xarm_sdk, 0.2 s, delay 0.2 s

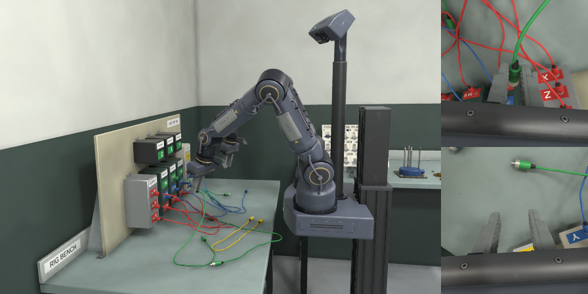R 485 -359 162, 19 -9 -98, 42 91 0, 34. L 509 169 182, 32 -16 -93, 46 89 1, 14. Base. Camera 137 1500 574, 20 -97 -16, -98 -20 -2
right.set_servo_cartesian([484.8, -359.3, 162.4, -180.0, 12.0, 155.3])
right.set_gripper_position(265)
left.set_servo_cartesian([509.3, 169.3, 181.8, 179.4, 21.0, 152.3])
left.set_gripper_position(105)
base.move(0.0, 0.0, 0.0)

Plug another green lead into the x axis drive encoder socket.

right.set_servo_cartesian([485.2, -360.0, 162.1, -180.0, 12.0, 155.4])
left.set_servo_cartesian([573.7, 87.5, 187.4, 179.9, 21.1, 173.3])
left.set_gripper_position(1)
